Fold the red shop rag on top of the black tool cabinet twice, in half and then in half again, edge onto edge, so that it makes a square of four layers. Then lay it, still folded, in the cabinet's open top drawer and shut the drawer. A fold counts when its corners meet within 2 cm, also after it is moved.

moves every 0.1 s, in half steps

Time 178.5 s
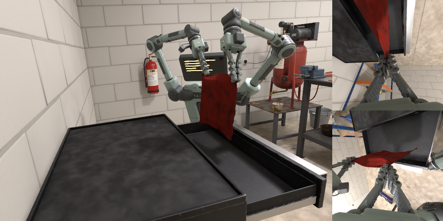C516 R548528500517579440505560580002e487491604 L565527445493586450596520522002e640506511

R534522506e499504474 L528522499501500496500
R545528503504500501500e502504465 L537528498501498496500
R549530505e502506458 L538530501502498494500
R547534506504500499500e499510455 L536532500502500494500
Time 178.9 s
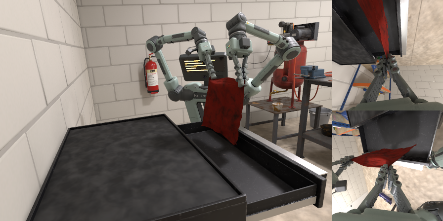C516 R557533502516580442504558581002e488492597 L572533446496587450596517523002e646509511

R539536505e496512456 L530536498502500494500
R519542500e492510470 L512542496501500498500
R495548496502500501500 L492548493
R475548493 L476548490499500504500
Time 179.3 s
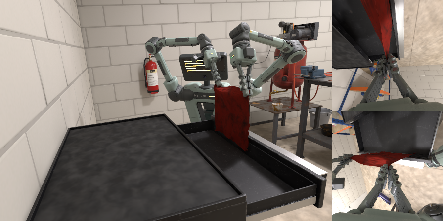C516 R562543502516581443504557582002e486494590 L575542445498587451596515523002e650513510

R463544491499500502500 L466544488497502508500
R458538492499502504500 L462538489497504509500
R455534490500502506500 L459536490496504511500
R453534488500502506500 L456534487496502511500
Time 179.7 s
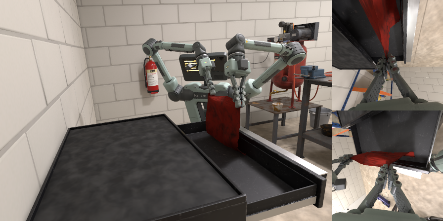C516 R553551499513581442503558581002e482496591 L567552442492586449595522521002e649515507

R451534487500504506500 L454532486498502512500
R449530488500504506500 L451530487497504514500
R449528488499502508500 L452526485495504513500
R447526488497502508500 L452524485495504513500
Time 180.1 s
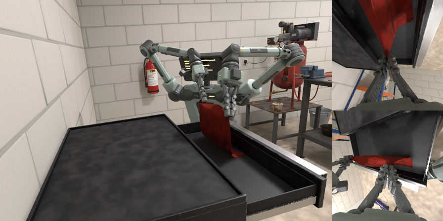C516 R543559496508581441501559581002e477498591 L556559439483583448593531518002e645516503

R447524488498504506500 L451524487495504513500
R451522489500504506500 L453520488495504513500
R457520489500502506500 L460518488496504511500
R472512495 L475510491497502508500
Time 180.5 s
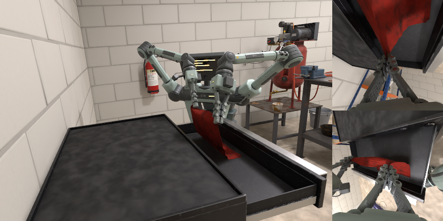C516 R533564493504580440500560580002e474500592 L546564437474580446591539515002e642517500

hold
hold
hold
hold
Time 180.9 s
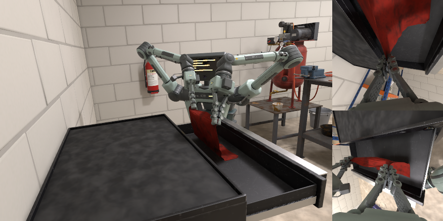C516 R531564493504580440500560580002e473500592 L545564436473579446590541514002e642517500

hold
hold
hold
hold
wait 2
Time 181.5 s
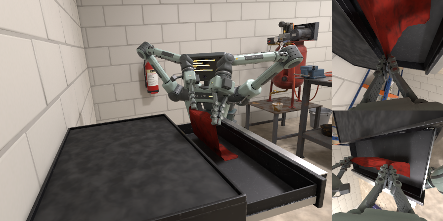C516 R531564493504580440500560580002e473500592 L545564436473579446590541514002e642517500

R491518501 L496518499496500499500
R484536503 L493538502494498498500
R489546507502498501500 L498548506495498496500
R502548511504498499500 L512548508496498494500e502508494
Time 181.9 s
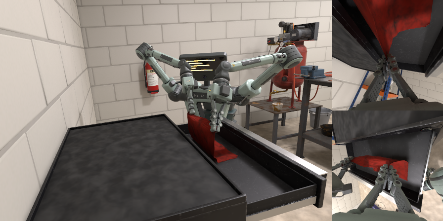C516 R530572494504580440499560580002e472501591 L545572437475578443591539514002e641517499

R522546516509496499500 L530544512496496492500e511508500
R538542520511494500500 L541540516498494489500e518506504
R544540520513492500500 L547536518500492487500
R544540520515492499500 L547536517502490488500
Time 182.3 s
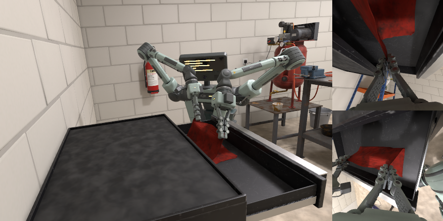C516 R538581498507585447495553585002e475501586 L553581441484579441593532518002e644519499

R539542516516492497500 L543540515503488486500
R533544514516492497500e513508464 L538540513503488486500
R528542512515492499500 L528540510503490486500
R522540510513494500500 L521540507502492488500e486508485
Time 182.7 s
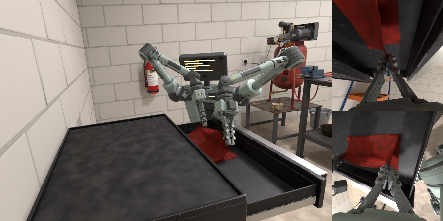C516 R545590500511590457491544589002e478503578 L560590444496581442594523526002e643518500

R514538507512494502500 L516538503501492490500e489520477
R511534506509494503500 L510532501503494492500e488516481
R507520505 L504518501502496494500e491506490
R501506503
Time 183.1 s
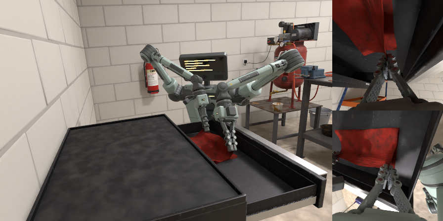C516 R547596501511592462487540591002e480504573 L562595445502582443594518529002e641521496

R499500502502500501500
hold
hold
hold
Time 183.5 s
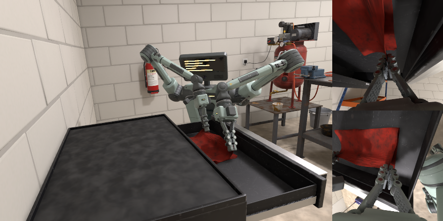C516 R547596501511592462487539591002e480505572 L562595445502582443594518530002e641521496

R500510500517496506500 L499508496505500491500e485508488
R503520497532492511500 L498518495510500482500e469516474
R506526496535492510500 L498524493509498482500e464516475
R506522500528494510500 L499520496506498483500e467512480
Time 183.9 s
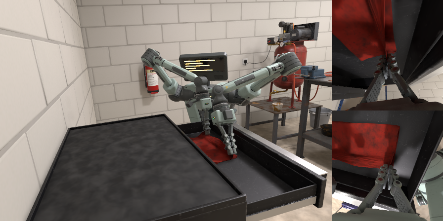C516 R548600500505598482481519596002e482510563 L562599445512585448595505531002e636524492

R504518501521496507500 L501514498505498487500e476512483
R502514501515498505500 L503512497503498491500e484512486
R499510502509498503500 L503508497
R499506502
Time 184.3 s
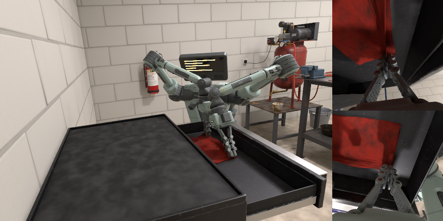C516 R548602500502600491478509597002e485513557 L562601445517585450595500532002e632526489

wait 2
R499504502 L501502496
R499504504502500501511 L501504496500498500511
R497504508 L506502500
R498502512502500501515 L510500501501500498519
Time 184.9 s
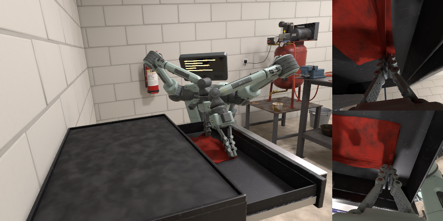C516 R548602500502600491478509597002e485513557 L562602445517585450595500532003e632526489

R498502512 L512500502
R497502508500500500518 L509498503498500499520
R497500503 L509500503
R499500504 L508502503
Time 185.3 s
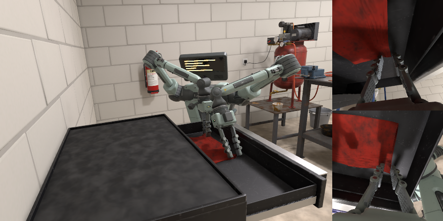C516 R548602502502600491478509597020e484513558 L564601445517585449595500532029e635526490

hold
L502500501
hold
hold
hold
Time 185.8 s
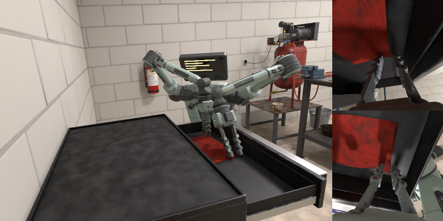C516 R548602503502600491478509597020e484512558 L565601446517585449595500532029e635526490

R500482500 L500482500
R500464500 L500462500
R500454500 L501448498502500501500
R500452494502500501505 L503444497503502503500
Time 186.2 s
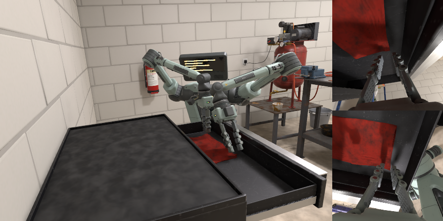C516 R548595503502600491478509597020e484511561 L565594446517585450595500532029e636524492

R501446479504500499500 L512434489510504508500e538502513
R503442467506498500510 L523424483516506514497e550514513
R505440455508496503500 L531422477522506521500
R505442449508496503508 L536422475526508524492
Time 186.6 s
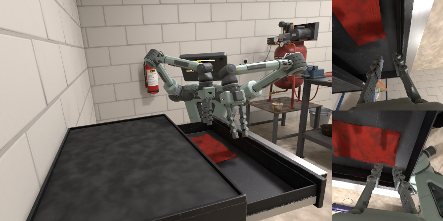C516 R548582496502600496477505597030e488511558 L570578442506591460596506529029e646526495

R507450445508496503500 L545426474525508526500
R506460441506496502506 L555432475525508530493
R507474439 L569444478525508532500
R507484439499498502503 L574454482523508531494
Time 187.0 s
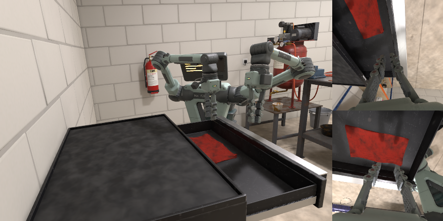C516 R550573483501600500474500597041e498515550 L582563437482596479594523525015e657532498

R508492448 L564466486519506526500
R505496461 L548476489515504518500
R501498479 L525488494507502509500
hold
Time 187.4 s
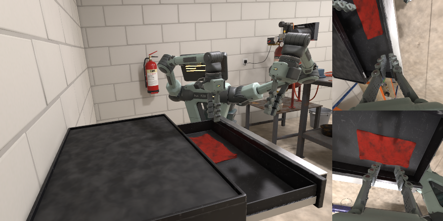C516 R551571474500600500473500596044e505519545 L593557435466594491590535525010e662537499

L500500500
hold
R500504500
R495520496500498500500
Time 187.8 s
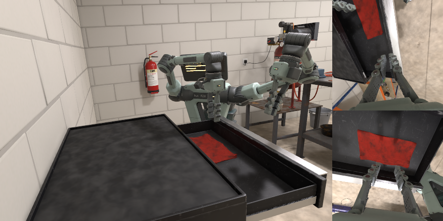C516 R551572474500600500473500596044e505519545 L593557435467594491590535525010e662537499

R490540492500496500500
R485560488500494500500
R483572488500494500500
R482576485500494500500
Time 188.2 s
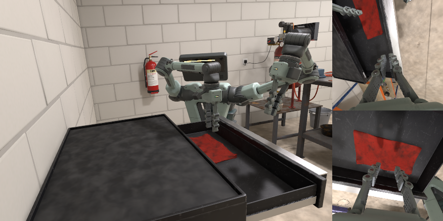C516 R548584472500600500470500595044e501523543 L593557435467594491590534525010e662537499

R484574486500494500500
R487566489500494500500
R491554495
R495540496
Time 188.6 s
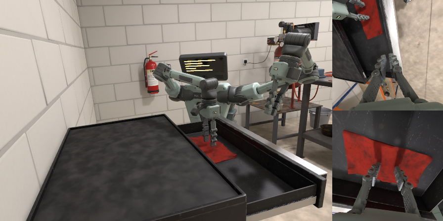C516 R545599470500600500466500594044e498529540 L593557435467594491590534525010e662537499

R498528499
R500514500
hold
R500506500500500500490
R500506500500500500490
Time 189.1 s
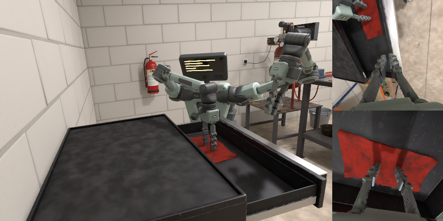C516 R545602469500600500466500594044e497530539 L593557435467594491591534525010e662537499

R500506500500500500490
hold
hold
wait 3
R500506500500500500490
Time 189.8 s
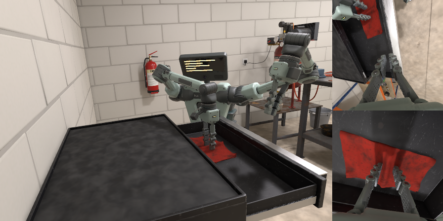C516 R545602469500600500466500594034e497530539 L593557435467594491590534525010e662537499

R500506500500500500490
R500506500500500500490
R500506500500500500490
R500506500500500500490
R500506500500500500490
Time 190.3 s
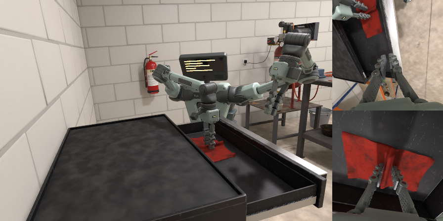C516 R545602469500600500466500594024e497530539 L593557435467594491590534525010e662537499

R502506501502500501490
R502506501502500501490
R500504500500500500491
R500504500500500500493
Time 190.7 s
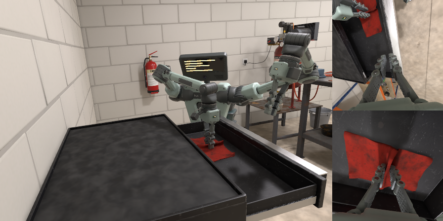C516 R545602469500600500466500594014e497531539 L593557435467594491590534525010e662537499

R500504500500500500493
R500504500500500500493
hold
hold
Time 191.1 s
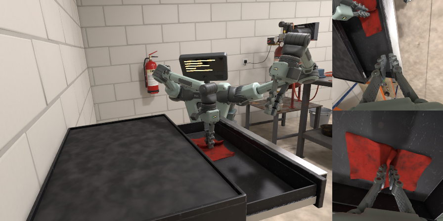C516 R545602469500600500466500594007e497531539 L593557435467594491591534525010e662537499

hold
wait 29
R500488500
R500470500
R500456500
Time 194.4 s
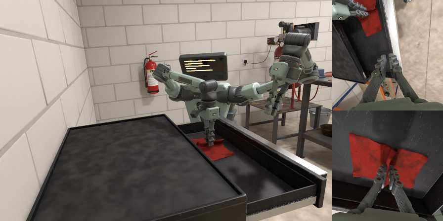C516 R545598469500600500466500594007e497530539 L593557435467594491591534525010e662537499

R500450500
R500444500
R500438500
R500436500
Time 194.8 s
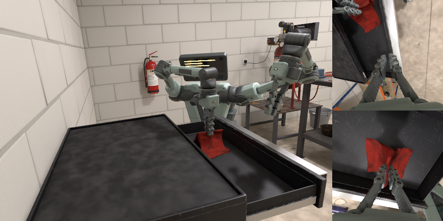C516 R545585469500600500466500594007e499526541 L593557435467594491591534525010e662537499

R500436500
R500436500
R500438500
R500444500
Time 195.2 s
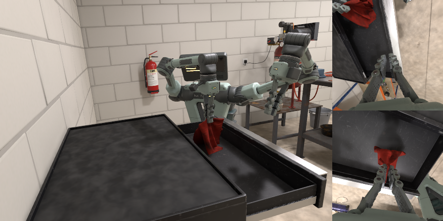C516 R545571469500600500466500594007e503522543 L593557435467594491591534525010e662537499

R500452500
R502472501
hold
hold
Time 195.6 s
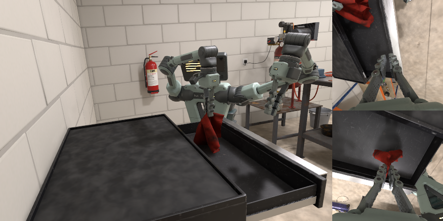C516 R545565469500600500466500594007e506521543 L593557435467594491591534525010e662537499

hold
hold
hold
hold
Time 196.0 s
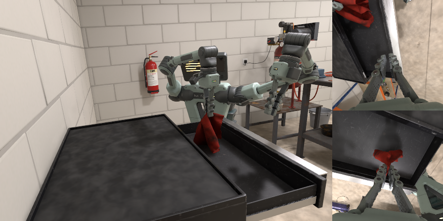C516 R545566469500600500466500594007e506521543 L593557435467594491591534525010e662537499

hold
hold
hold
R501480485492500497500
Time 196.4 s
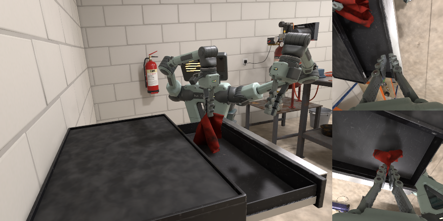C516 R545565469500600499466501594007e506521543 L593557435467594491591534525010e662537499

R504458472481502493500
R507444462473504493500
R508442452469504491500e507478515
R513460439469506491495
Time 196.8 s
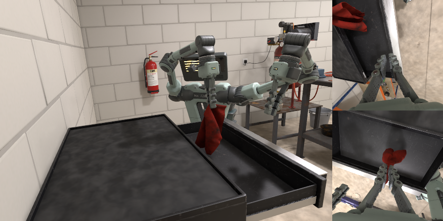C516 R546553459506597479470522593005e507518546 L593557435467594491591534525010e662537499

R516490431472506490500
R513520433477504492500
R510542440485502495500
R513552445487502495500
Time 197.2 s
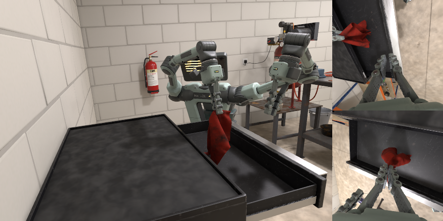C516 R550558445511593464474537589002e509521543 L593557435467594491591534525010e662537499

R513554451489504496500
R505552479492502497500
R498548506
R491542525496500499500
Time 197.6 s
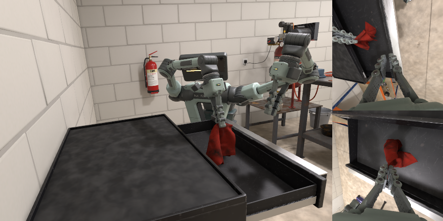C516 R550569442511591460475542587002e505524541 L593557435467594491590534525010e662537499

R490540535
R488532540502500501500
R488524547
R487516550
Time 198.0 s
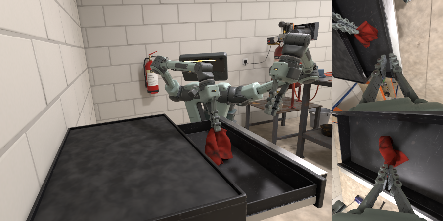C516 R548576452511591459476542587002e495520547 L593557435467594491590534525010e662537499

R485510554504500501500
R485508556
R485512556
R485516554503500499500
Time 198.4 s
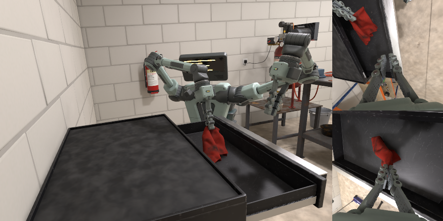C516 R544579464511591460476541588002e487515555 L593557435467594491590534525010e662537499

R485520554
R485528550
R486534546
R489538545
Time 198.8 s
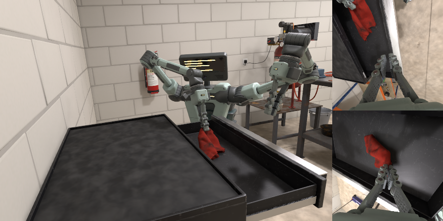C516 R541585475511591461476541588002e480512561 L593557435467594491590534525010e662537499

R489540543
R488538540e488490521
R489536538
R489532537
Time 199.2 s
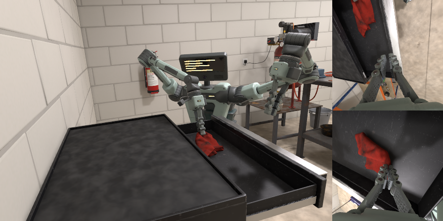C516 R538594484511591461476541588002e477511566 L593557435467594491590534525010e662536499

R492530535
R491526531
R493520527
R496512518
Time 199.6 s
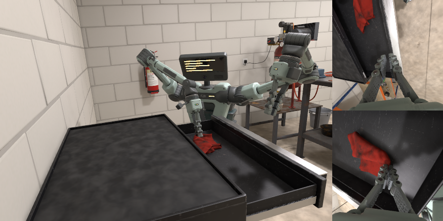C516 R537599491511591461476541588002e475510570 L593557435467594491590534525010e662537499

hold
hold
hold
hold
R503484486502500501500 L500500513505486504503
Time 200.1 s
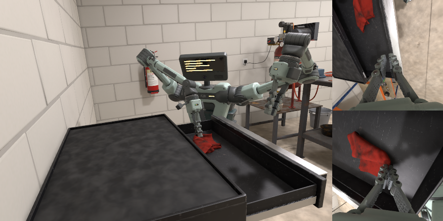C516 R537599491511591461476540588002e475510570 L593557435467594491591534525010e662537499

R507470475504500501500 L498500525512470508506
R509462469506500502500 L497500533515462512500
R510456465508500503500 L495500539516458514510
R510450465508500503500 L496504541518454515500e531530513
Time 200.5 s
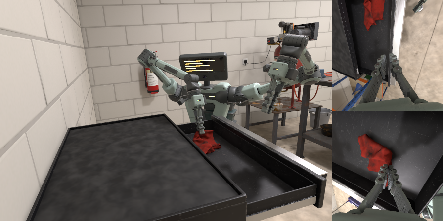C516 R538591484510593466475536590002e477511566 L592557442462592490577538552014e668540503

R509446467508500503500 L494508540523450512509
R506442470508500503500 L492512542528448510500
R507438475509500503500 L489514545532448511503
R506434477509500503500 L489516545533448516500
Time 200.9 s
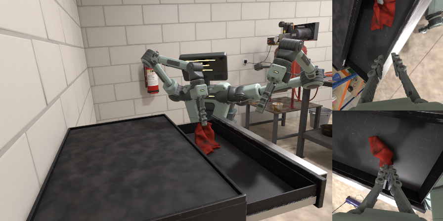C516 R540578478508596472474529592002e483511561 L590559451457590492546530584026e673545506

R506434477509500503500 L490516545531450519503
R505434479509500503500 L489516545531452521500
R505434479509500503500 L487516544527452524503
R506434477509500503500 L487516544524452528500
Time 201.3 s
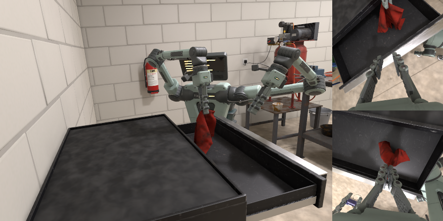C516 R542562473506598480474521594002e492511556 L588563461445583492507514599032e680556510

R506436477509500503500 L489516543519454530500
R507444481508500503500 L491514537513462528500
R505458485506500502500 L492510529509470522500
R501478492 L495506515504484512500
